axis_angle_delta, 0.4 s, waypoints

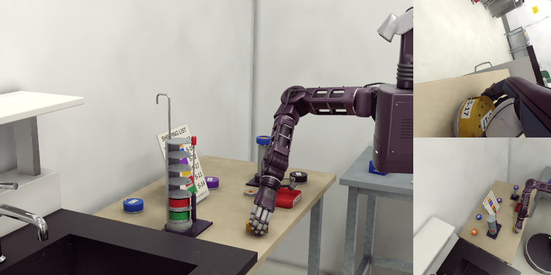R 441 -18 21, 38 5 -92, -12 99 0, 72, tips 13 0 105, 18 84 105, 3 84 106, -11 80 103, -23 76 91. Base. Camera 391 1507 678, 13 -96 -24, -99 -14 0

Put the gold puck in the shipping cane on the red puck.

position: -0.1 0.0 -0.2; rotation: -0.05 -0.83 -0.56 30.8; gripper: 8.1; thumb: 0.0 -1.1 -0.1; index: 0.0 0.5 -0.1; middle: 0.0 0.6 0.0; ring: 0.1 0.9 0.0; little: -0.1 1.1 -0.5
base: 0.0 0.0 0.0
